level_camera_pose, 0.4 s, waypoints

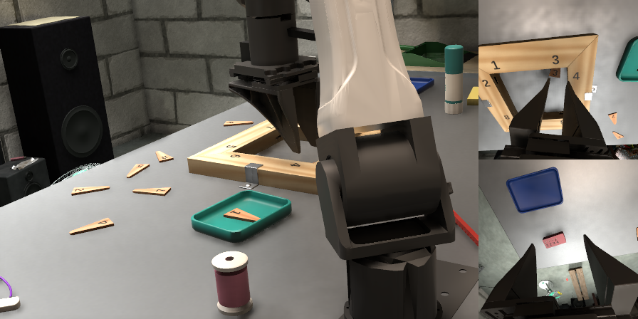R 172 152 1104, 2 100 -3, -61 -1 -79, 75. L 53 237 746, 0 100 0, -81 0 -59, 26. Camera 1079, -3 32 95, 99 10 0
R543538526502600497439499421075 L513559437500600500419500441026

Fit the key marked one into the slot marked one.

L502555423500600500424500435026
